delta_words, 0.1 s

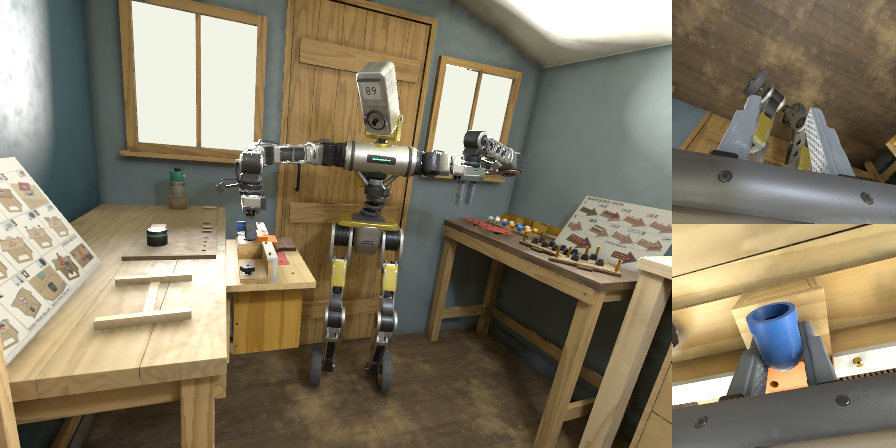R -231 293 935, 0 100 -1, -30 1 95, 28. L 463 158 1120, 0 100 -1, -86 -1 -52, 42. Base. Camera 1251, 2 25 97, 100 -10 0

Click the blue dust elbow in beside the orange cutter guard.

R down 26 away 1 tipaway 1 close 10 L left 2 near 3 tipaway 0 B500500500
